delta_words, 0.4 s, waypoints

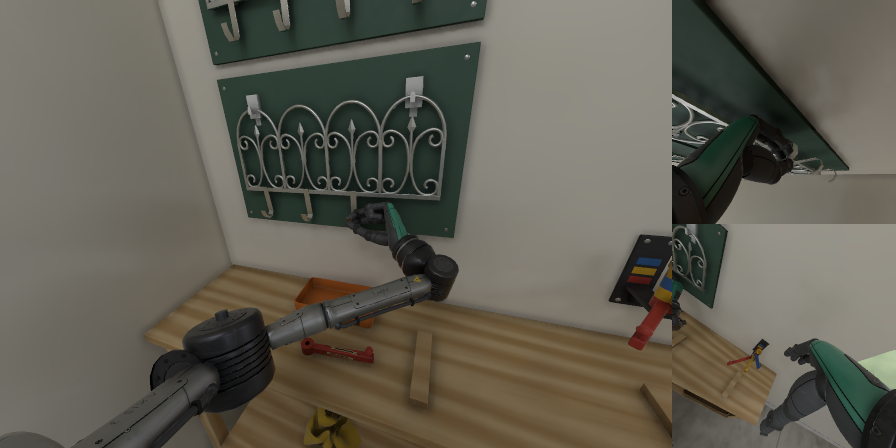R 441 -96 95, 0 100 0, 34 0 94, 96, tips 15 -12 123, 21 106 124, 4 106 125, -13 107 122, -28 104 102. L 23 236 524, -90 -2 44, -41 41 -82, 0, tips 14 -39 124, 24 -54 125, 6 -54 125, -10 -43 56, -22 -42 51. Base. Head 21 14. Camera 467, -3 41 91, 100 7 0

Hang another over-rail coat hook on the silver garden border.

R right 0 L right 0 open 6t500504500i500496500m500496500r500501500l501500500 B500500500 E500500
